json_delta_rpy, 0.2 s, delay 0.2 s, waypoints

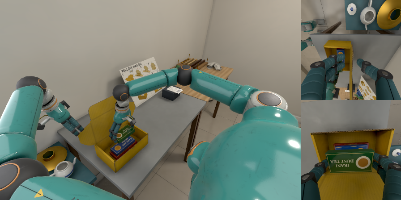R 542 -16 129, 7 0 -100, 0 100 0, 103, tips 0 -62 146, 12 59 147, -12 58 147. L 622 165 235, 0 -34 -94, 100 0 0, 27, tips 0 23 145, 12 -22 147, -12 -22 146. Base. Camera 91 332 679, 53 -65 -54, -77 -64 2

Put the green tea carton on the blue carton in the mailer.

{"right": {"position": {"x": -0.3, "y": 4.6, "z": -0.2}, "rotation": {"roll": 0.2, "pitch": -0.2, "yaw": 0.1}, "grip": 0.70, "thumb": {"thumb_x": 0.0, "thumb_y": 18.5, "thumb_z": 1.5}, "index": {"index_x": 0.0, "index_y": -14.2, "index_z": 1.0}, "middle": {"middle_x": 0.0, "middle_y": -15.4, "middle_z": 1.1}}, "left": {"position": {"x": -0.3, "y": -0.5, "z": 0.4}, "rotation": {"roll": -0.2, "pitch": 0.1, "yaw": 0.2}, "thumb": {"thumb_x": 0.0, "thumb_y": -0.1, "thumb_z": 0.0}, "index": {"index_x": 0.0, "index_y": 0.1, "index_z": 0.1}, "middle": {"middle_x": 0.0, "middle_y": -0.1, "middle_z": 0.1}}, "base": {"forward": 0.1, "left": -0.1, "turn_left": 0.0}}
